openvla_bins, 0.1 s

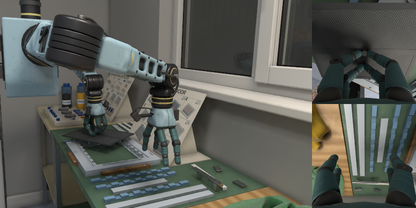R 12 139 840, -3 98 18, -45 -17 87, 112, tips 19 -66 131, 19 66 131, -19 66 131, -19 -66 131. L -264 124 1289, -1 98 21, 87 11 -48, 10, tips 19 14 130, 19 -12 131, -19 -6 130, -19 7 130. Base. Camera 421, 3 -98 -18

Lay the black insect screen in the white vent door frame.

128 128 128 128 128 128 255 128 128 128 128 128 128 128 128 128 128 128 128 138 132 109 128 152 132 0 128 128 128 128 128 128 128 128 128 128 128 128 128 128 128
